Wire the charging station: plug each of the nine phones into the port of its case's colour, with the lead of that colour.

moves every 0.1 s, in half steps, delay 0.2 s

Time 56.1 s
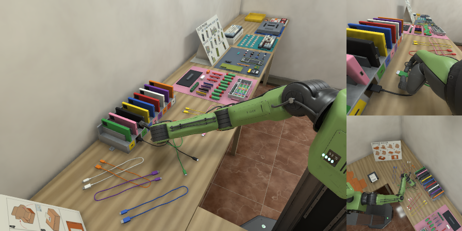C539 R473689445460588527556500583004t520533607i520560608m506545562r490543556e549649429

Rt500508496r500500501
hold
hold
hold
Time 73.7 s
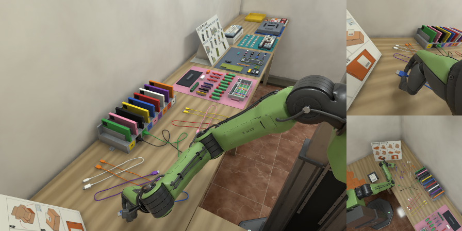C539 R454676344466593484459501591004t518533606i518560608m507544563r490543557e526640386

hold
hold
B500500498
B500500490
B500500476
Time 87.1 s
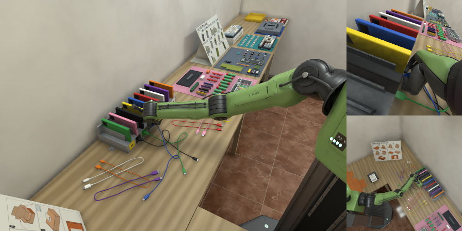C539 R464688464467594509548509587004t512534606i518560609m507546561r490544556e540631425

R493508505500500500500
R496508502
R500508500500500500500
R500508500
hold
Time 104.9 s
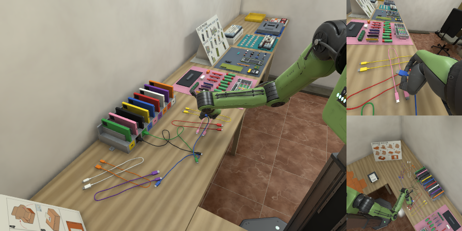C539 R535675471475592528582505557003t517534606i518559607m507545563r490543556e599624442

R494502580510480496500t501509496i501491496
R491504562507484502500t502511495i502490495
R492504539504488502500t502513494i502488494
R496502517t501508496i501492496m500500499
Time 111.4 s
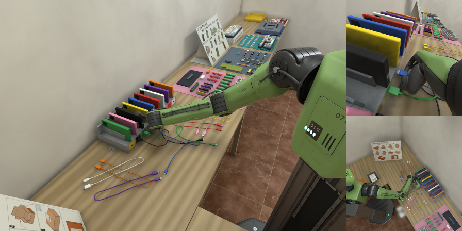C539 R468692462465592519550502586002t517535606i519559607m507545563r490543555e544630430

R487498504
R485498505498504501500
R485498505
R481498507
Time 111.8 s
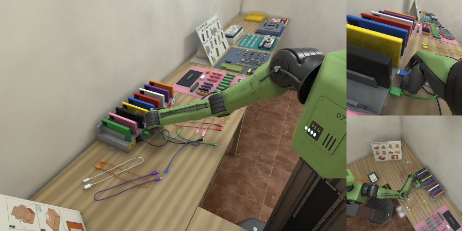C539 R468692462466592519553502585002t516535606i518559607m507545563r490543555e541630429

R480498510498502501500
R479496508t505522485
R479496508
R478496509498500501500
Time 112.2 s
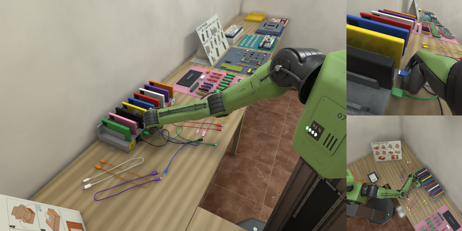C539 R467692463467592519555503584002t514536606i518560607m507545563r490543555e540630428

R477496511
R478496510
R478494510
R477494511498498501500
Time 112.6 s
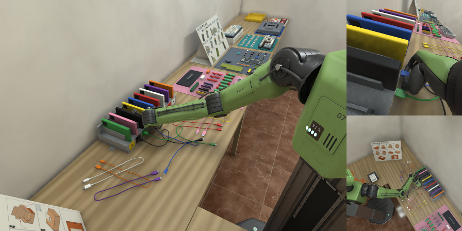C539 R465692463467593518555504583001t513536605i518560607m507545563r490543555e538629427

hold
R478494509
hold
hold
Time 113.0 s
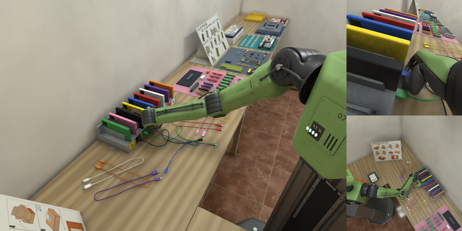C539 R465692464467593518556504583001t511536604i518560607m507545563r490543555e537629427

R488496503500498500500t507516491i504483490
R497498499502500499500t502506497i501493497
R500498500t500499500i500500501
R499498498t499498500i500502500
R501496497t500497500i500502500
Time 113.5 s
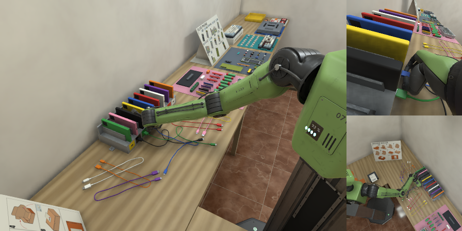C539 R465692464467593518556503583002t511536605i518561608m507545563r490543555e538629428

R505492496502500499500t500495500i500503499
R509484491504500498500t502491502i499504500m500499505r500498504
R516474488506498499500t504490503i499504500m500499506r500499505
R523466487510494502500t506490502m500500506r500499505
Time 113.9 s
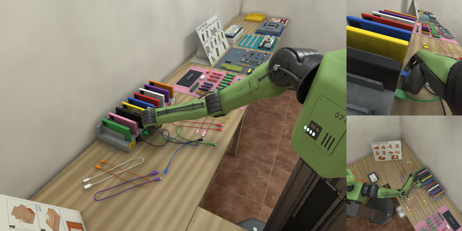C539 R466691463468593519556502583006t513534605i518564607m507545564r490543556e539629428

R530464492512486503500t504495500i500501500m500500506r500499506
R528470502513474505500t502501499m500499505r500499505
R526478508513466505500r500499504
R523484507512466506500
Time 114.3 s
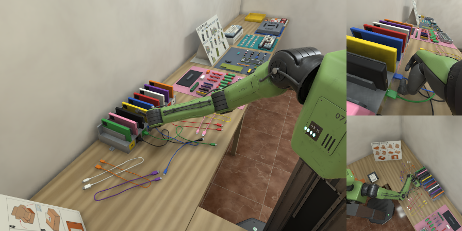C539 R471684462463590523547497588015t518525606i517567607m507544572r490541564e548628435

R518488505509468505500
R512490503507474501500r500500501
R509492500504480500500
R504496500
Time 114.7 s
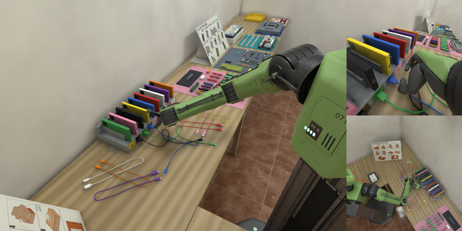C539 R475681463456588520526491596013t518527606i517567607m507543574r490540566e558623445

R502500499502496499500
hold
R500498500500500500500
hold
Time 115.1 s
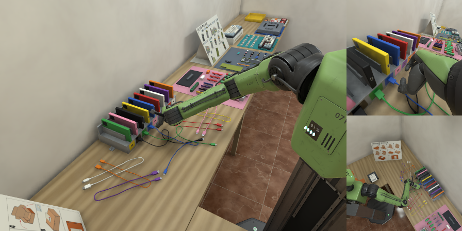C539 R475680463455587519521490597013t518527606i517567607m507543574r490540566e560621447

R500500500
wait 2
B500500495
B500500483
B500500465
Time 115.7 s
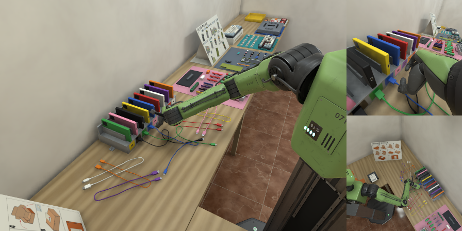C539 R475680463455587519522490597013t518527606i517567607m507543574r490540566e560621447

R504500503 B500500448
B500500437
B500500432
B500500435
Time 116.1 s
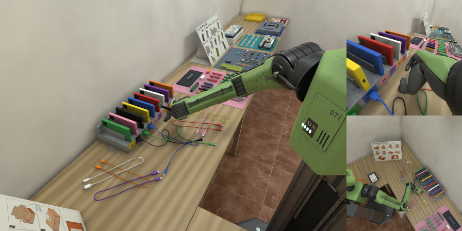C539 R492681480458587525534490593013t518527606i517567607m507543574r490540566e574621452

B499500443
B499500458
B499500475
R499498499
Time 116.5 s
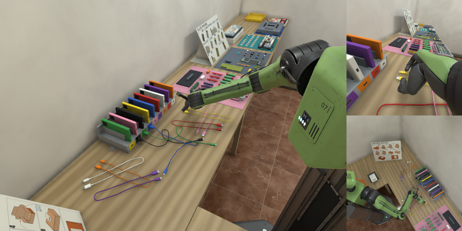C539 R515681497463587531549490586013t518527606i517567607m507543574r490540566e591621456

R496498499
hold
hold
hold
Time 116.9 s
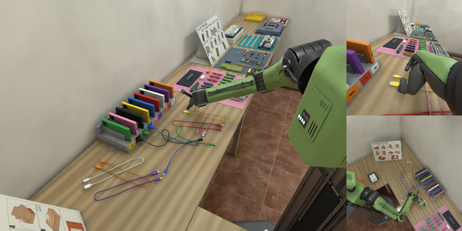C539 R517680498463587532551490586013t518527606i517567607m507543574r490540566e593621456

R506518500499492501500
R508534500494484503500
R511540500494480503500
R510534499494482503500
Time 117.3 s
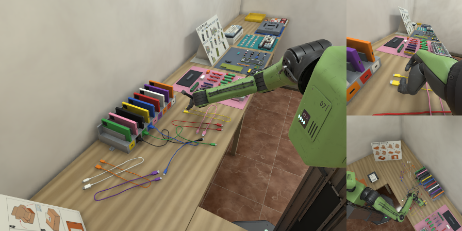C539 R518684498461587529546492588013t518527606i517567607m507543574r490540566e595621456

R507522499497488503500
R501510499499496501500
hold
R499500499
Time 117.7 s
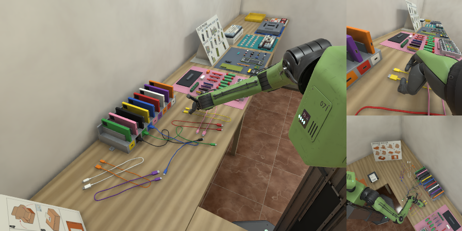C539 R519689498457588523538495592013t518527606i517567607m507543574r490540566e598620456

hold
hold
R487506504499500501500
R476514509496500501500
R469522511494500503500
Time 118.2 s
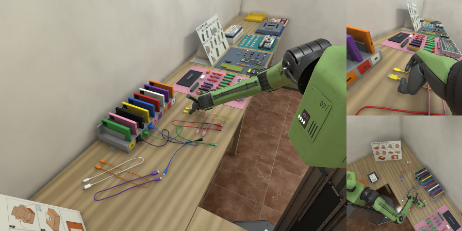C539 R519689498457588523538495592013t518527606i517567607m507543574r490540566e597620456

R470522509494500503500
R476518507496500499500
R484516504497500497500
R491514503497500497500
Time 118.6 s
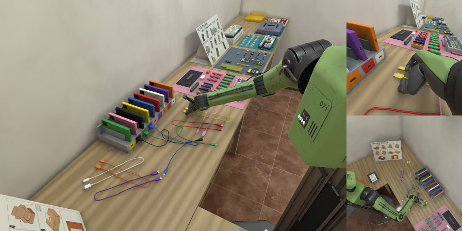C539 R513693500456588519539499592013t518527606i517567607m507543574r490540566e591625452

R497510500
R499504496500498497500
R497500491500498497500
R496500490499500499500
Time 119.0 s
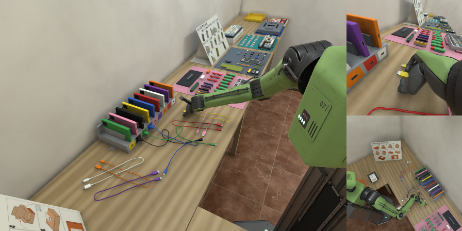C539 R511696500458589518538500592013t518527606i517567607m507543574r490540566e589627451

R496502490499500499500
R496504493
R497504491499500496500
R497504491
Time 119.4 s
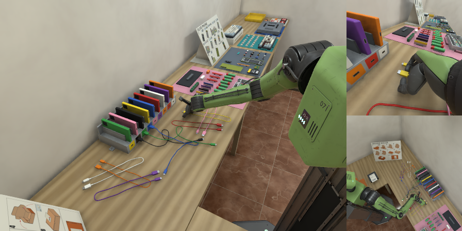C539 R511696498459590517538500593013t518527606i517567607m507543574r490540566e588628450

R496502490499498499500
R497502494
R500502497499500499500
R500506500
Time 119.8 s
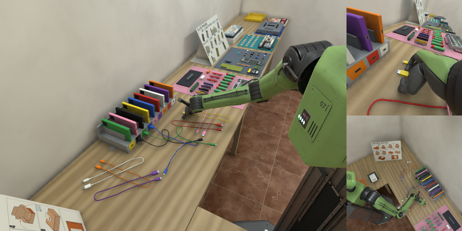C539 R510697496460590516537500593013t518527606i517567607m507543574r490540566e588629449

R500506500499500499500
R500506500
Rt499500501
Rt499501500i500499500
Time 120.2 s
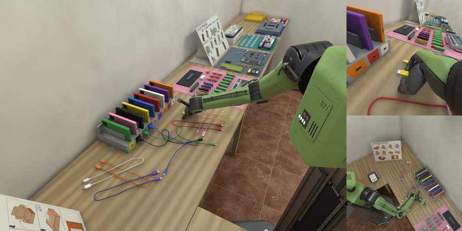C539 R510697496461591515537500593013t518527606i518567607m507543574r490540566e587629449

Rt499504499i500496499m500500498r500500498
Rt500508498i501492498m500500497r500500497
R501506501t501515494i502486494m500500497r500500497
R501506501t502521490i504481490m500500497r500500497
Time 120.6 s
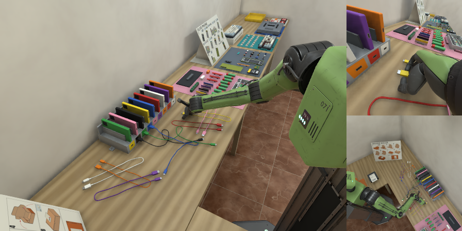C539 R510697496461591515537500593008t518531604i518563606m507543572r490540565e587629449

Rt502520491m500500497r500500497
Rt502520490i504482490m500500497r500500497
R503506503500500497500t502520489i504480489m500500497r500500497
Ri504480488m500500497r500501497
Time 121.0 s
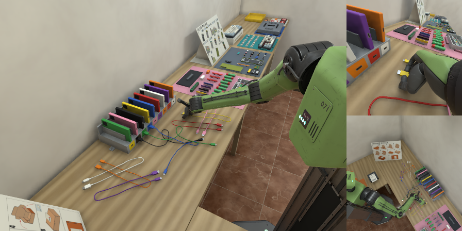C539 R510697496461591515537500593003t518535605i518562606m507543568r490540561e587629449

Rt502519488m500500497
R501506504500500500500
R501504504t501518489i503481489m500501498r500501498
R500502503
R500498503500502503500t501517490i503483490
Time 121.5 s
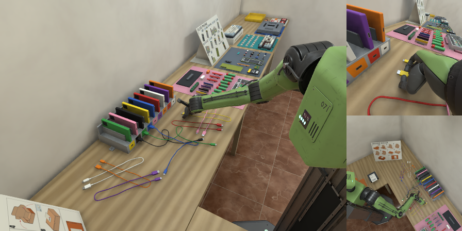C539 R510697496462591515537500593003t519535605i519562607m507544564r490541558e587629449

R500492503501502504500t501516490m500501499r500501499
R500480503503502506500t500514491i503485491
R500468500505502509500t499510494i502489494m500501498r500501499
R501464499505502511500t498505497i501494497r499501499
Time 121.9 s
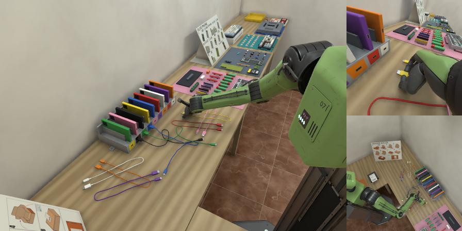C539 R510696497460590516538500593003t519535606i518562607m507545563r490543556e588628450

R501468499504502510500t499504497i501495497
R500480500503502506500m500500501
R500492500t500506498i501492497
hold
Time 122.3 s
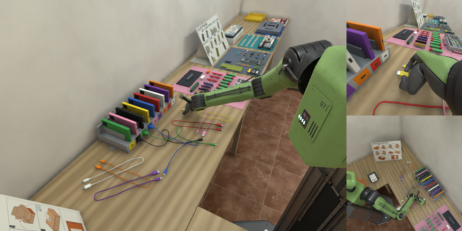C539 R510689497454587520539500592004t518534605i518561607m507546561r489544555e591625453

hold
R507488496501508499500t501508496r501499501
R514476492503520497500
R521464488503530497500
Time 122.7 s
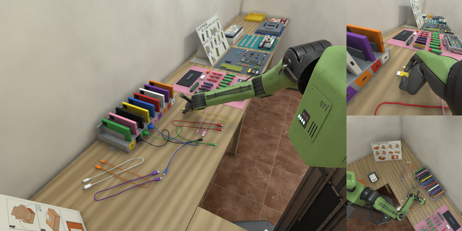C539 R510689497454587520540500592004t518534606i518561608m507546562r489544555e591625453

R527456485506538497500
R533448482507542499500t500509496i502491495
R537444481508544500500t500511495i502489494
R536448482508542500500t501513494i503487493
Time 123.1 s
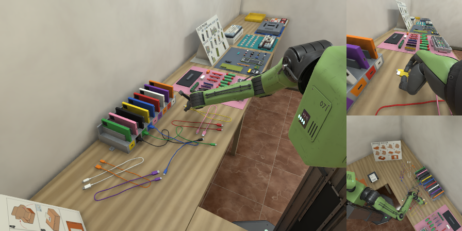C539 R516680494463586535562495578004t518534606i518561608m507546562r490543556e590624453

R530454485508536500500t502515493i503486492
R523466489507528502500t502516491i503484490
R516476493506522500500t502518490i502483489
R509486497t502516491i502484490
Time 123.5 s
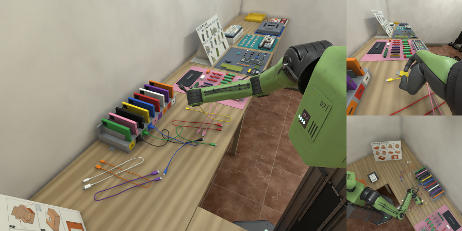C539 R522671491472584547579492561004t518535606i520561608m507546562r490543556e588624453

R504494499501506499500t501512494i502488493r500501499
Rt501508496i502491496
R500500500500500500500t500508496
hold
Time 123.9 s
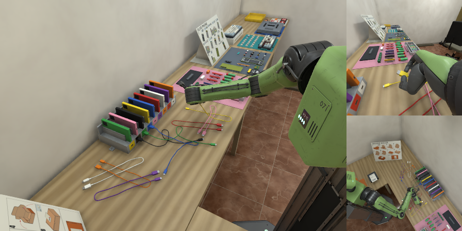C539 R524668491476583551584491554004t518534606i518561608m507546562r490543555e587625453

Rr500500501
B500500501
B500500508
B500500521
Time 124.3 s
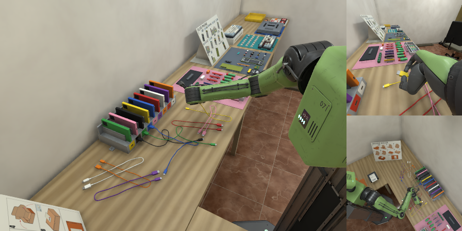C539 R524668491476583551584491554004t518534606i519561608m507546562r490544555e587624453

R499500499 B500500537
R497500497 B500500550
B500500561
R498498497500500500500 B500500569
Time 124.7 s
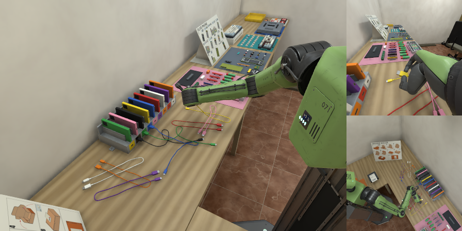C539 R514668485472583549579491560004t517534606i519561608m507546562r490544556e577625451

B500500575
B500500578
B500500578
R500500500 B500500574
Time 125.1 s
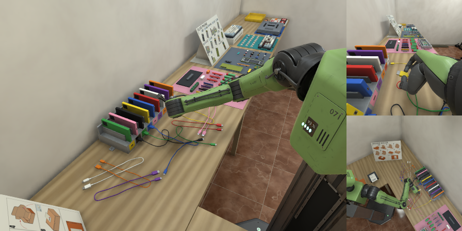C539 R488668463463583542566492575004t517534606i519561608m507546562r490544556e556625443

B500500568
B500500559
B500500548
B501500535
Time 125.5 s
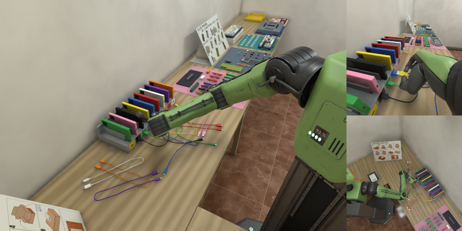C539 R467668437455583533549491587004t517534606i519561608m507546562r490544556e538625431

B501500521
R500500502
hold
R502500502
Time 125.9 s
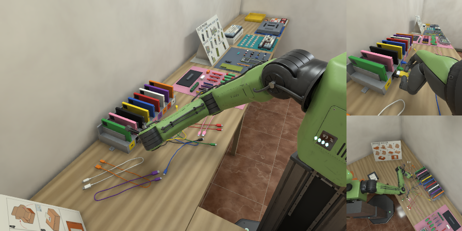C539 R459668423452583529541491591004t517534606i519561608m507546562r490544556e532625426

hold
hold
hold
R500522498495506497500
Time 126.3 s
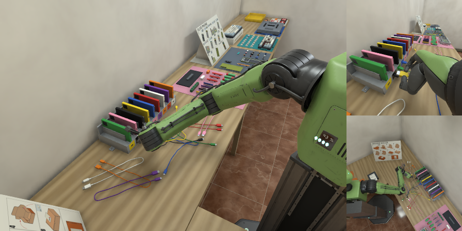C539 R460668424452583529541491591004t517534606i519561608m507546562r490544556e533624426

R500548498491512494500
R497570496488518490500
R497576495488520490500
R498570492488518490500t502509496i501491494
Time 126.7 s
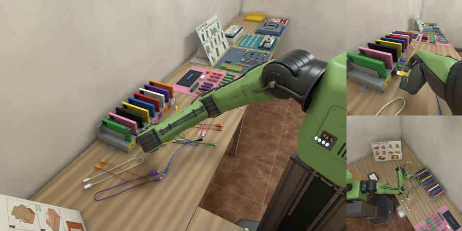C539 R460675424456585529546494589004t517534606i519561608m507546562r490544556e532629421

R499554494492514491500t503511495i502489493
R499528496495508495500t502513493i502487492
R500508498t501509496i502491495
Rt500508496
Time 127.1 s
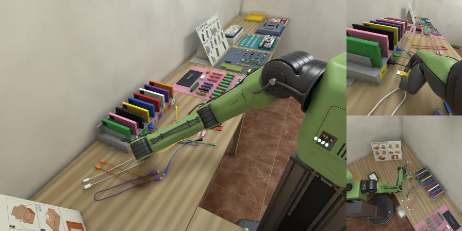C539 R460688423466590527556496583004t519534607i518561608m507546562r490544556e529633412

R502500500
Ri501492495
hold
hold
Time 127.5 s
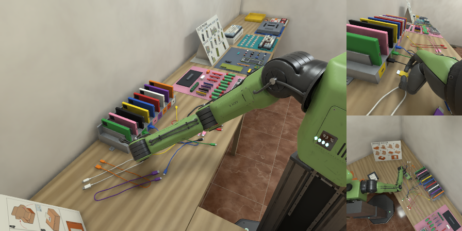C539 R460689423466590527556496583004t519534606i519561608m507546562r490544556e529633412

hold
R489504508500494498500
R477508517498488498500
R470508522498486498500
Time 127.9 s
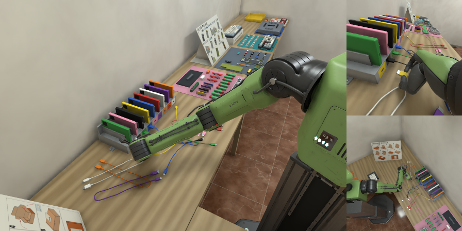C539 R460689423466590527556496583004t519534606i518561607m507546562r490544556e529633412

R469506520498486498500
R473504518
R476502515500496498500
R484500509
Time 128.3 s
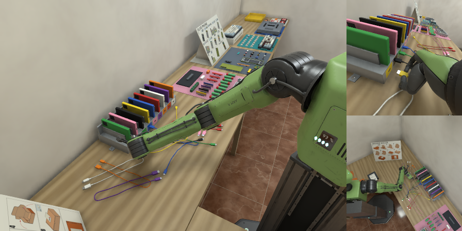C539 R453690427465591522548497588004t519534606i518561607m507546562r490544556e527631412

R487498507
R493500504500500500500
R495500503
R494500501
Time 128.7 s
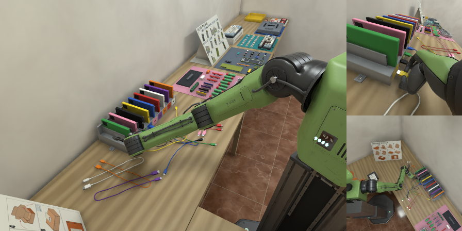C539 R450691429466591521547497588004t519534606i518561607m507546562r490544556e524630411

hold
R496498501t500509495i502491495
R496500503500500500500t501511494i502489494
R496500503t501513493i503487493
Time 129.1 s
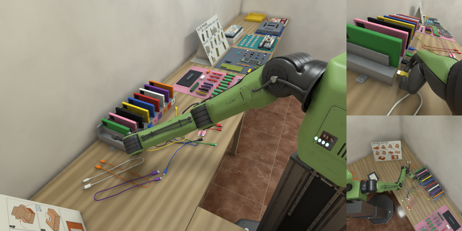C539 R449691429466592521547497588004t518534606i518561607m507546562r490544556e524630411

Rt502515492i503486492
Rt502516491i503484491
Rt502518490i501483489
Ri502483489
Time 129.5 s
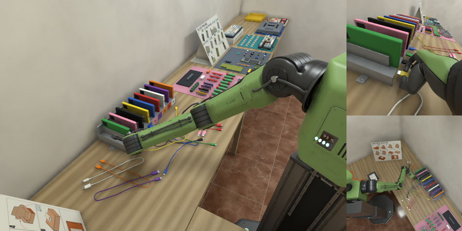C539 R449691429466592521547497588004t518534606i520561608m507546562r490544556e523630411

Rt503516491i503484490
Rt503517490i502483489
Rt503516491i503485490
Rt502517490i503484490
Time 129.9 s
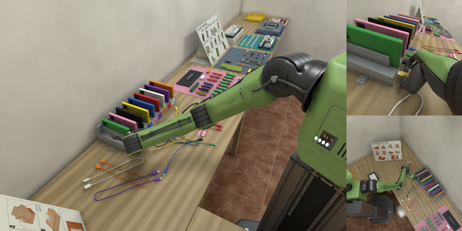C539 R449691430466592521547497588004t518534606i518561608m507546562r490544556e523630411

Rt502518489i503483489
Rt502517490
hold
Rt502513493i502487492
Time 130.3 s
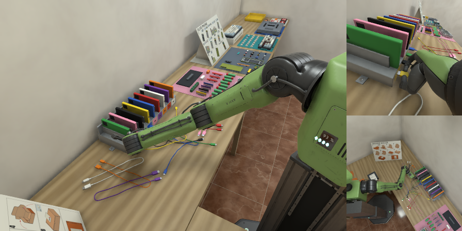C539 R449691430466592521547497588004t517535606i519561608m507546562r490544556e523630411

Rt502509495i502491495m500500499r500500499
Rt501510495i502490495
Rt501508496i502492496
Rt501510495i502490495m500500501
